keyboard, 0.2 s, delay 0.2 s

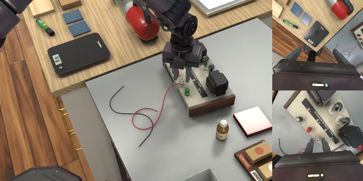R 71 777 745, 0 100 0, 95 0 -32, 28. L -292 523 981, 0 100 0, 87 0 -49, 110. Camera 863, -7 74 67, 100 10 0

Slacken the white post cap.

R> f1
